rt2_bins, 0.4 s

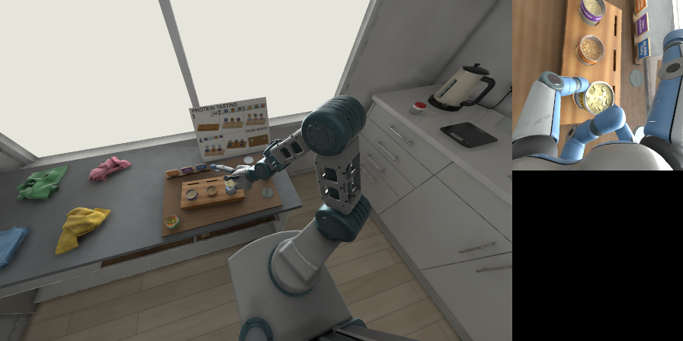R 466 107 99, 43 48 -77, 74 -67 0, 47, tips 0 -32 157, 116 0 144, 0 34 160, 23 0 98. Base. Camera 11 139 765, 58 -20 -79, -32 -95 0

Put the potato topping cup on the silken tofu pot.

0 128 128 120 127 126 128 204 128 128 128 128 128 128 128 128 128 128 128 128 128 128 128
